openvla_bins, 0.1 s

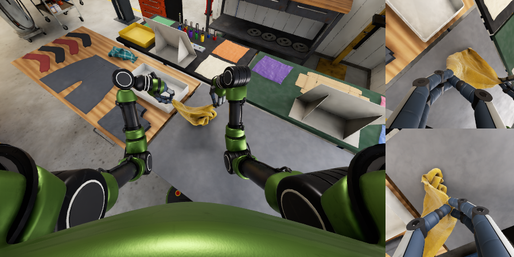R 120 -135 713, 0 47 88, 53 75 -40, 0, tips 0 -6 145, 12 6 147, -12 8 146. L -120 -148 688, 33 24 91, 92 -28 -26, 0, tips 0 6 145, 12 -2 147, -12 -1 147. Base. Head 0 62. Camera 1609, 0 -47 -88

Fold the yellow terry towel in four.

128 127 126 128 128 128 0 128 128 128 128 128 128 128 128 128 128 127 126 128 128 128 0 128 128 128 128 128 128 128 128 128 128 128 128 128 128
